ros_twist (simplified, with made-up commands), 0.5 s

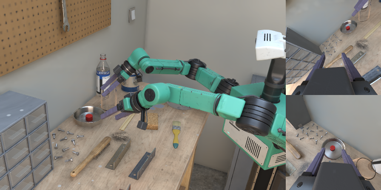R 517 -509 167, 69 -14 -71, -20 -98 0, 55. L 579 -202 223, 44 -61 -65, -90 -24 -38, 55. Camera 856 663 799, -37 -80 -47, -92 39 6

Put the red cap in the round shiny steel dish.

finished: true
